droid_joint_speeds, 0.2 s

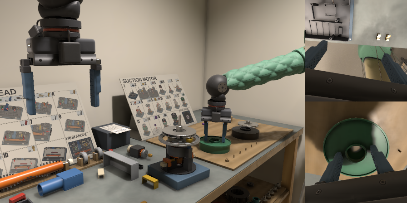R joints 48 51 -84 110 55 -74 114, 601 -231 871, 0 0 -100, -79 -62 0, 56. L joints 50 85 -72 138 71 -77 54, 456 407 1107, 0 0 -100, 0 -100 0, 110. Torso joints 930. Base. Camera -29 580 1204, 77 -61 -18, -62 -79 1

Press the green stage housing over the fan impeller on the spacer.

[0.00, 0.00, 0.00, 0.00, 0.00, 0.00, 0.00, 0.84, 0.00, 0.00, 0.00, 0.00, 0.00, 0.00, 0.00, 0.00, 0.000, 0.000, 0.000, 0.00]
